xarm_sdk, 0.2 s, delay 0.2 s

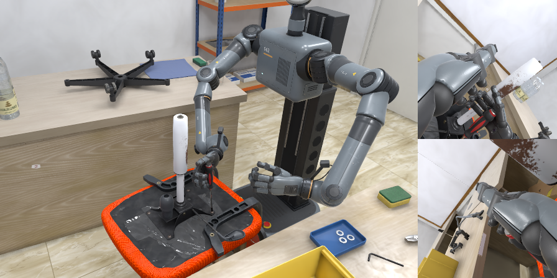R 582 269 850, 9 100 0, 99 -9 -11, 0, tips 68 94 80, 27 81 105, 6 85 111, -16 79 106. L 481 378 929, 2 -100 -2, -100 -2 -1, 0, tips 66 -95 80, 27 -81 105, 6 -85 111, -16 -79 105. Camera 1092 1025 1584, -45 -71 -54, -86 52 3
right.set_servo_cartesian([582.3, 268.6, 849.8, -88.3, -83.7, -6.9])
right.set_gripper_position(0)
right.move_thumb(68.4, 93.9, 79.7)
right.move_index(27.3, 81.3, 104.6)
right.move_middle(5.6, 85.1, 110.5)
right.move_ring(-15.8, 79.3, 106.0)
left.set_servo_cartesian([481.0, 377.7, 929.3, -150.2, -89.0, -118.7])
left.set_gripper_position(0)
left.move_thumb(66.3, -95.1, 79.8)
left.move_index(27.3, -81.5, 104.8)
left.move_middle(5.6, -84.8, 110.9)
left.move_ring(-15.8, -78.8, 105.4)

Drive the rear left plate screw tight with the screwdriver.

right.set_servo_cartesian([557.5, 249.3, 855.8, -77.8, -83.0, -4.4])
right.move_thumb(66.8, 94.9, 80.0)
right.move_index(26.9, 81.2, 104.5)
right.move_middle(5.6, 85.2, 110.4)
right.move_ring(-16.3, 78.9, 105.8)
left.set_servo_cartesian([480.9, 377.9, 929.3, -152.2, -88.9, -116.7])
left.move_index(27.1, -81.3, 104.7)
left.move_middle(5.6, -84.6, 110.8)
left.move_ring(-16.0, -79.5, 105.5)
